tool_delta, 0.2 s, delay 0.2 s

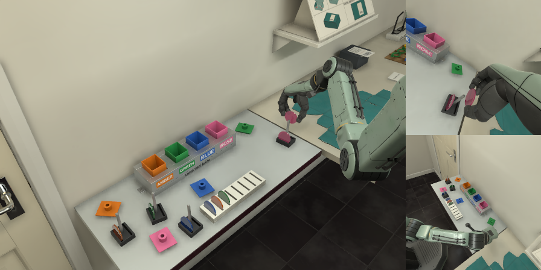R 310 725 1030, -1 100 1, -60 -1 80, 41, tips 19 25 148, 31 89 150, 8 82 149, -13 51 67. Base. Camera 843, -2 62 79, 100 4 0

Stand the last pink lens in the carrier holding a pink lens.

R502498558499499500486t501508498i499491498r500500500 B500500500
